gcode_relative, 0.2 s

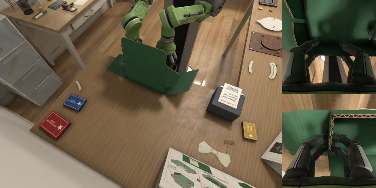R 460 -110 821, 14 0 -99, 4 100 0, 9, tips 20 -9 147, 18 16 147, -18 6 144, -18 -8 144. L 404 52 859, 6 -1 -100, -6 -100 1, 51, tips 18 33 147, 18 -33 147, -18 -34 147, -18 33 147. Base. Camera 946 219 1463, -45 -27 -85, -44 90 -6

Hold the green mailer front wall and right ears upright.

T1 G91 G1 X0.5 Y-0.1 Z4.2 A0.2 B4.6 C0.0 S20.9
T2 G91 G1 X0.0 Y0.0 Z0.0 A0.0 B0.0 C0.0 S50.8
T2 M100 (middle) 0.0 0.0 -1.1
